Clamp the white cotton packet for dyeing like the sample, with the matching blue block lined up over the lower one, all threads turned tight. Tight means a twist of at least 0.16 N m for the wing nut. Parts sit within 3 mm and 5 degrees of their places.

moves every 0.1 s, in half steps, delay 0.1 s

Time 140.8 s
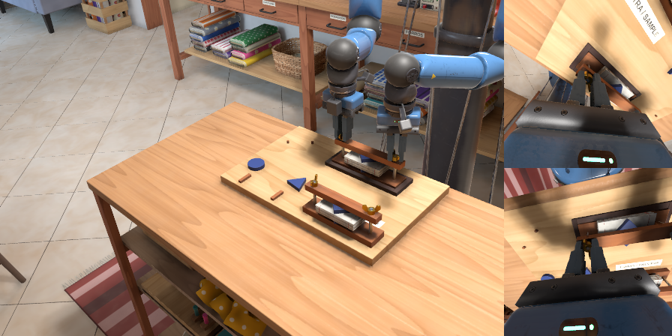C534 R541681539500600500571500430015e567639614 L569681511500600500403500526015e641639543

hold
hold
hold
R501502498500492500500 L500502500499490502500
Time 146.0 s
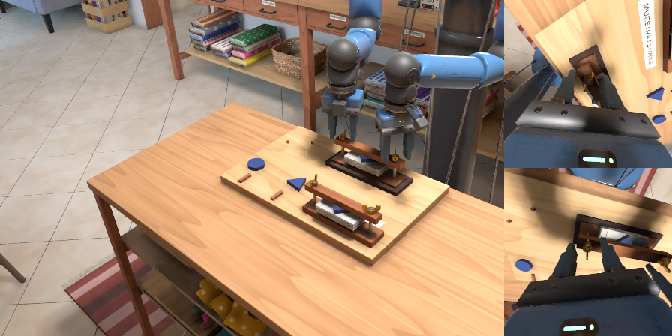C534 R541681539501600500593500462045e567639614 L569682511500600500401500487045e641639543

R500502500500384500500 L500502500500382500500
R500502500500384500500 L499502502500384500500
R500502500500382500500 L499502502500384500500
R500502500500382500500 L500502500500382500500
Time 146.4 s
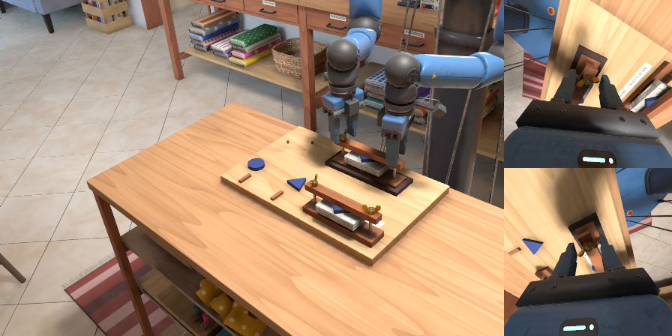C534 R541681539500600500587499549045e567639613 L569682511499600500448500414045e641639543

R500502500498382499500 L500502500500382500500
R500502500498382499500 L500502500502382501500
R500502500499384502464 L500502500502382501464
R500502500499384502500 L500502500500384500500
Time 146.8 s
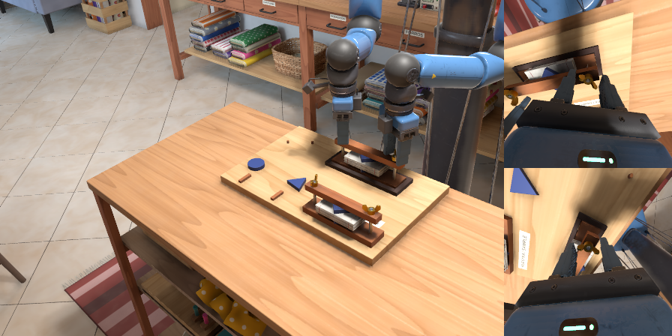C534 R541681539501600500505500600045e567639613 L569682511499600500545500411045e641639543

R500502500500390500461 L500502500500392500461
R500502500500432500500 L500502500500432500500
R500502500500476500500 L500504500500476500500
hold
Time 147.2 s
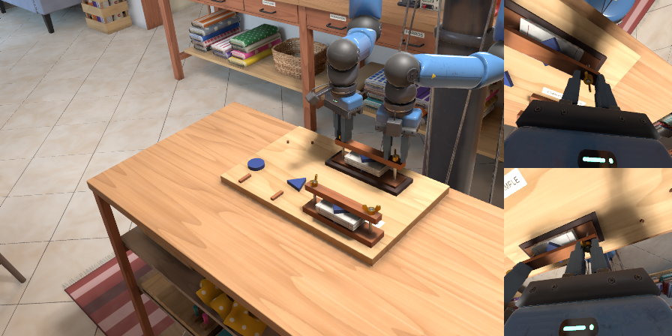C534 R541681539500600500446500584015e567639614 L569681511500600499589500454029e641639543

L500502500
hold
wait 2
R500502500500550500500 L500502500500550500500
R500502500500600500500 L500502500500600500500
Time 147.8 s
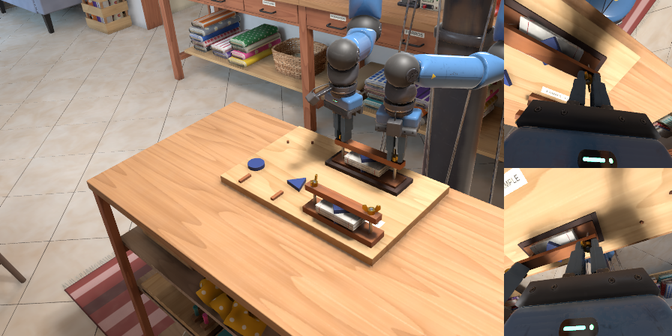C534 R541681540500600500444500583015e567639614 L569682511500600499589500455015e641639543

R500502500500616500500 L500502500500616500500
R500502500500618500500 L500502500500618500500
R500502500500618500500 L500502500500618500500
R500502500500618500500 L500502500500616500500
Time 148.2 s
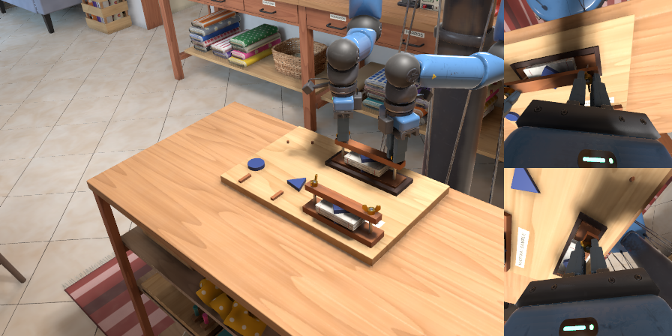C534 R541681540500600500523500597015e567639614 L569682511499600500528500404015e641639543

R500502500500618500500 L500502500498616499500
R500502500500618500500 L500502500498618499500
R500502500500618500500 L500502500500618500500
R500502500500616500500 L500502500500618500500
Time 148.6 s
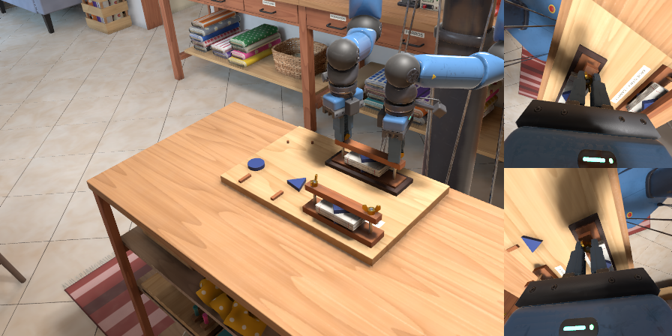C534 R541681539500600500590500543015e567639614 L569682511500600500443500418015e641639543

R500502500500616500500 L500502500498618499500
R500502500500618500500 L500502500498618499500
R500502500500618500500 L502502501500618500500
R500502500501610498530 L502502501500608500530
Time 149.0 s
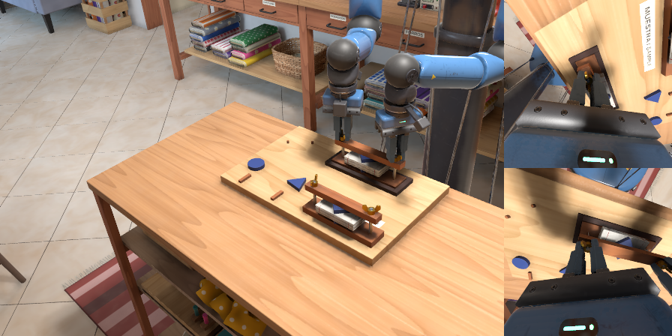C534 R541682539500600500594500467015e567639614 L569682511500600500402500483015e640639543

R500502500500568500500 L500502500500568500500
R500502500500524500500
hold
hold
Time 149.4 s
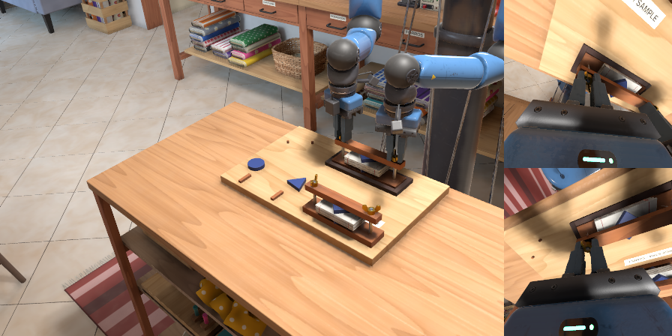C534 R541682539500600500555500417023e567639614 L569682511500600500411500545015e640639543

hold
hold
hold
R502502501500492500500 L500502503500492500500
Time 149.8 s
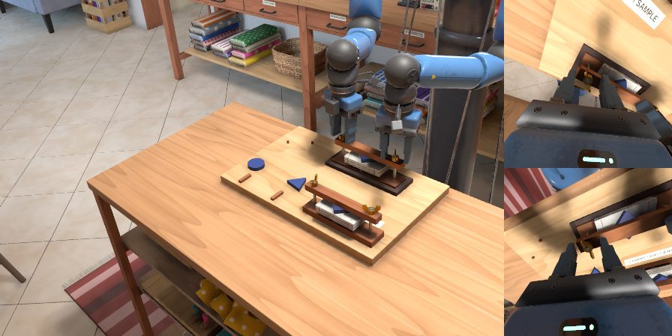C534 R541681539500600500555500417045e567639614 L569682511500600500410500545045e640639543

R502502501500450500500 L500502503500452500500
R500504500500406500500 L500502500500406500500
R500504500500386500500 L498502499500386500500
R500502500500382500500 L500502500500384500500
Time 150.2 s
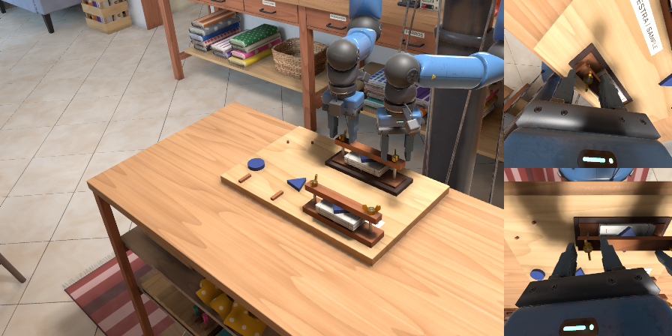C534 R541682540500600500582500443045e567639614 L569682511500600500400500509045e641639543

R500502500500382500500 L500502500500382500500
R500502500500382500500 L500502500500382500500
R500502500500384500500 L500502500500384500500
R501502498498384499500 L500502500500384500500
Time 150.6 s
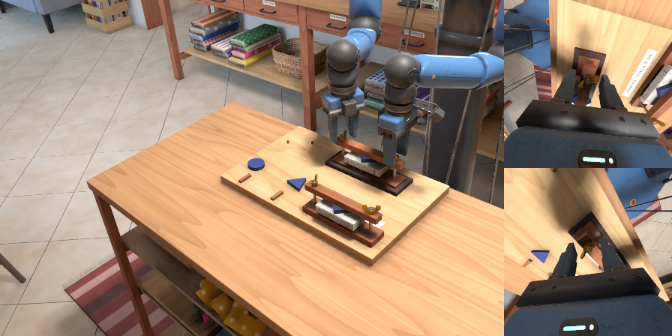C534 R541682540500600500592500539045e567639614 L569682511500600500439500421045e641639543

R500502500498382499500 L500504500500382500500
R500502500500382500500 L500504500500382500500
R500502500499384502500 L500502500500384500500
R500502500499384502464 L500502500502384501464
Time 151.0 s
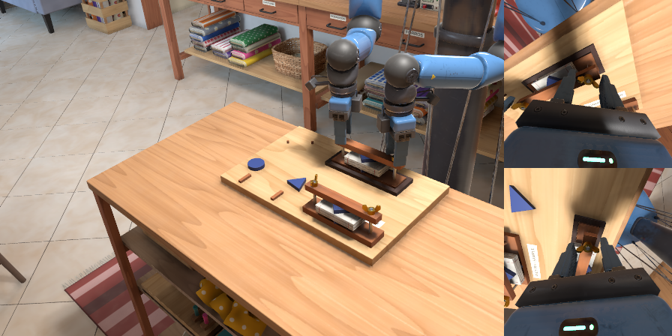C534 R541682539501600500527500596045e567639614 L569682511500600500524500403045e641639543

R500502500500382500500 L500502500502382501500
R500502500500390500461 L500502500500390500461
R500502500500432500500 L500502500500432500500
hold
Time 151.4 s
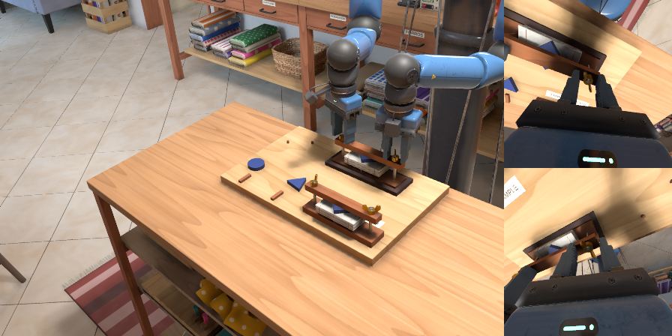C534 R541682539500600500453500588042e567639614 L569682511500600500584500446032e641639543

L500502500500496500500
R500502500500500500500
hold
hold
hold
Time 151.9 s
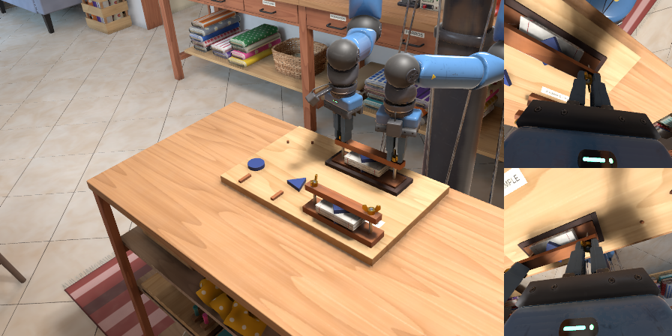C534 R541682540500600500444500583015e567639614 L569682511500600500590500456015e641639543

R500502500500544500506 L500502500500546500506
R500502500500590500500 L500502500500590500500
R500502500500604500500 L500502500500602500500
R500502500500604500500 L500502500500604500500
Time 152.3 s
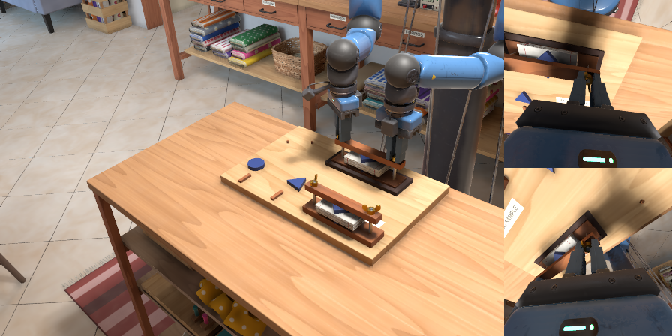C534 R541682539500600500484500599015e567639614 L569682511500600500562500422015e641639543

R500502500500604500500 L499502502500604500500
R500502500500604500500 L499502502500604500500
R500502500500604500500 L500502500500606500500
R501502498500604500500 L500502500500604500500
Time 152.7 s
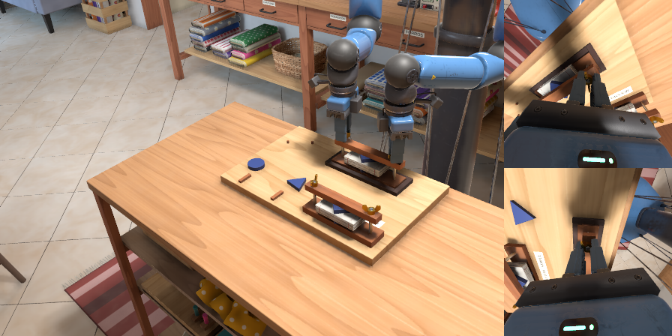C534 R541682540500600500560500580015e567639614 L569682511500600500488500401015e641639543

R500502500500606500500 L502502501500604500500
R500502500500606500500 L502502501499604502500
R501502498500604500500 L500502500499604502500
R501502498500604500500 L500502500498604499500
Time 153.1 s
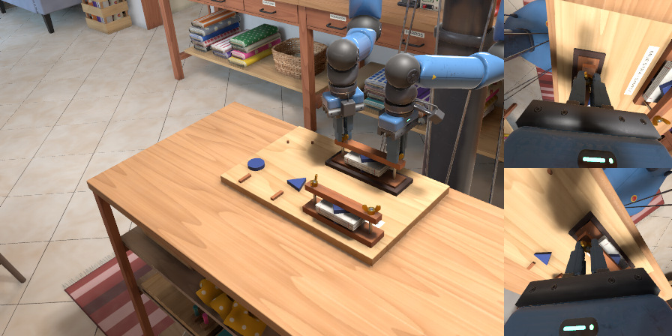C534 R541682540500600500599500513015e567639614 L569682511499600500420500439015e641639543

R500502500501604498500 L499502502498606499500
R500502500501602498500 L499502502500602500500
R500502500500584500500 L499502502500582500500
R503502500500564500500 L500502500500564500500
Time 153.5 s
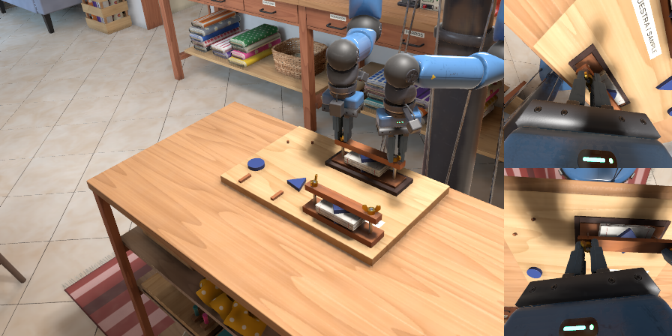C534 R541682540500600500585500447015e567639614 L569682511500600500400500504015e641639543

R501502498500558500500 L502502501500558500500
R501502498500552500500 L502502501500552500500
R501502498500532500500 L502502501500534500500
R500502500500514500506 L502502501500514500506
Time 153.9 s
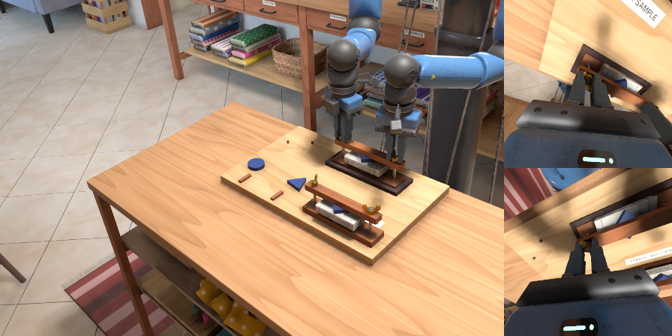C534 R541682539500600500552500415016e567639614 L569682511500600500412500548016e641639543

R502502501500508500506 L500502500500506500506
L500502500500506500500
hold
R503502500500504500506
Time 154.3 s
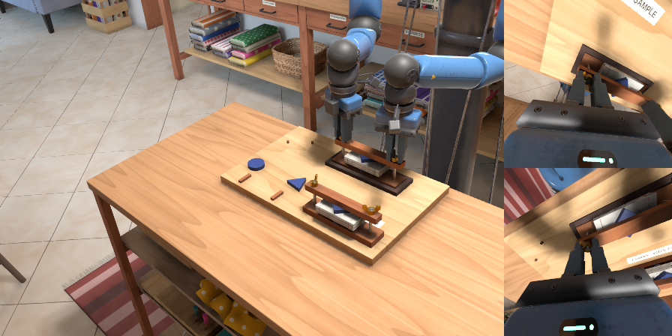C534 R541682539500600500551500414017e567639614 L569682511500600500413500549017e641639543

hold
hold
R502502501498504499522 L500502500500504500523
hold
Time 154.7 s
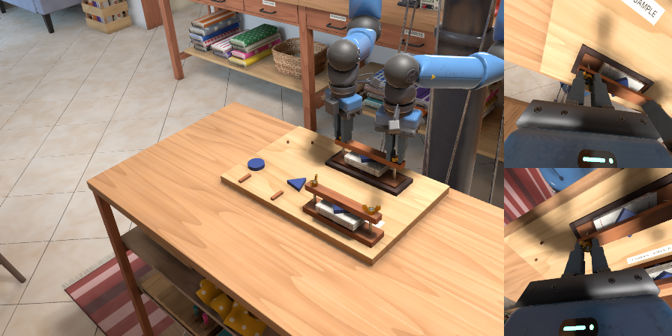C534 R541682539500600500550500414024e567639614 L569682511500600500413500550024e641639543

R500502500
hold
R498498499 L500498500
R500490500 L502490501502500501500
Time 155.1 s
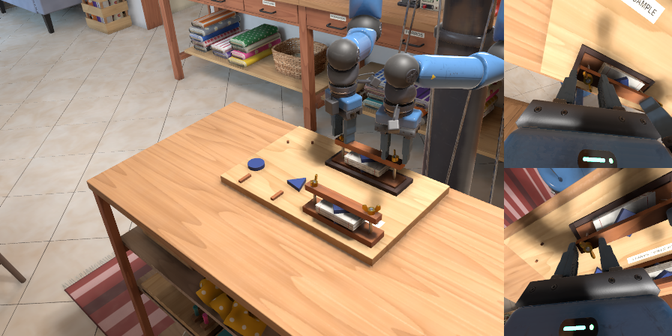C534 R541682540500600500549500413039e567639614 L569682511500600500414500551040e641639543

R496476502497500500500 L501478498502498504500
R486466507491500498500 L504470493500496506500
R474466515483500496500 L510470485502490510500
R459472523473500495500 L515476476503482515500
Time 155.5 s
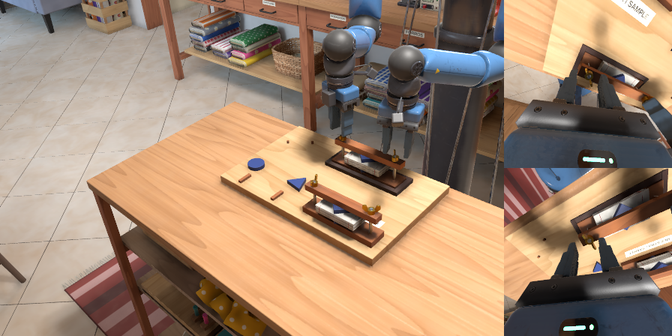C534 R539675540501600495549495413039e567639615 L569676510496600501413496549040e641639543

R448478527468500494500 L519482469503476521500
R444480529464500493500 L521486465506474524500
R446480530464500493500 L521488463506476524500
R447482529465500495500 L519490461506476524500
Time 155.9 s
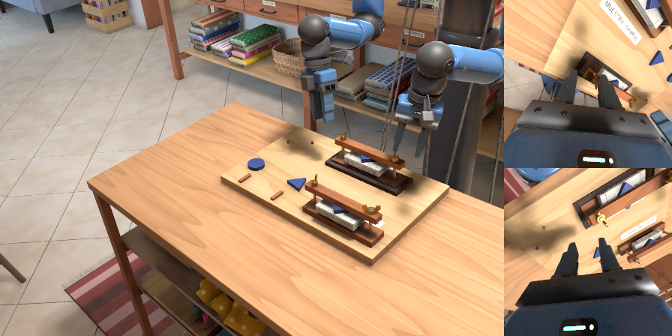C534 R528670547506595469548470418039e571639623 L574672503480598503407480532040e646639546

R455486522471500494500 L519490461508474525500
R469490516480500496500 L521488463511474525500
R482496509490500499500 L521488463512476523500
R495500503497502500500 L520490464510478522500
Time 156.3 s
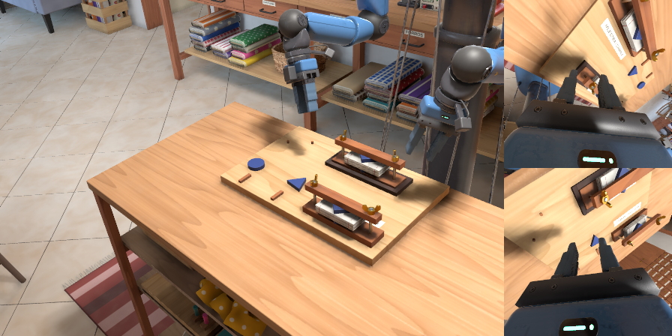C534 R519666551510587452547454425039e575639626 L578669495463593504408463514040e650639550

R500502500 L516492472509482518500
L511494481507488511500
L506498490503494505500
hold
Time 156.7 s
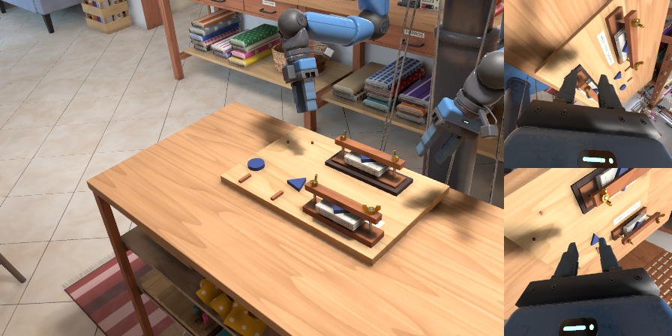C534 R519666552509587451546453425039e575639626 L581666488450587505413450498040e650639552

hold
hold
hold
hold
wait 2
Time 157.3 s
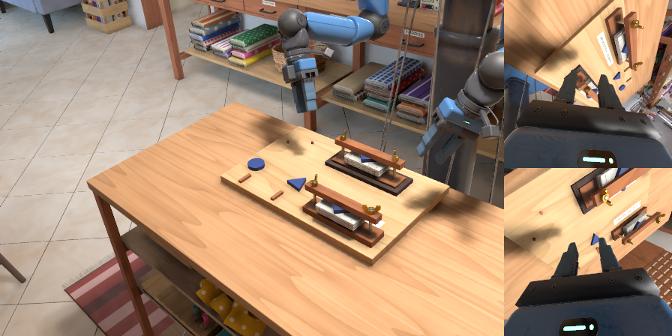C534 R519666552509587451546453425039e575639626 L581666488450587505413450498040e650639552

hold
hold
hold
L500502500502500501500
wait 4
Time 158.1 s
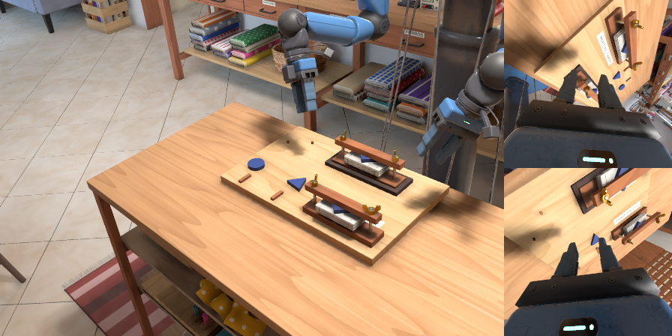C534 R519666552509587451546453425039e575639626 L581666488450586505414450498040e649639552

hold
hold
hold
hold
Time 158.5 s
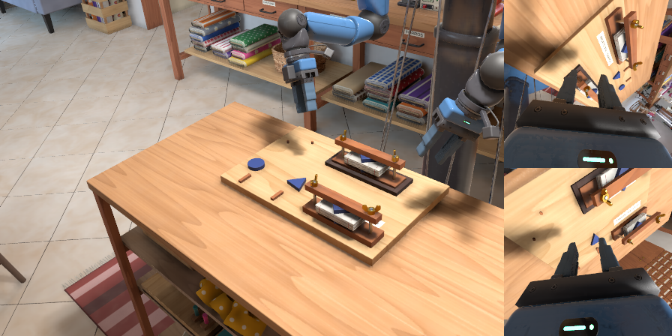C534 R519666552509587451546453425039e575639626 L581666488450586505414450498040e649639552

done
